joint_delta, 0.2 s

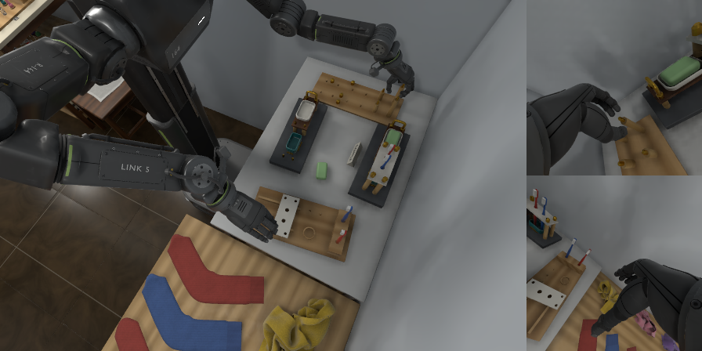R joints -30 128 2 125 46 -28 89, 471 -320 336, 0 0 -100, 100 0 0, 81, tips 13 -10 103, 18 89 104, 3 90 105, -11 90 102, -24 88 86. L joints 33 17 -7 63 15 -56 6, 652 307 151, 3 -1 -100, -99 -11 -2, 26, tips 13 -20 105, 20 -59 105, 5 -59 105, -8 -34 55, -18 -33 50. Torso joints 923. Base. Camera 613 -443 978, -25 32 -92, 88 46 -8

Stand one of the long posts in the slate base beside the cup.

R502500498501500500500500 L554494495394508539475500t500501500m500500500l500500500 B500500500
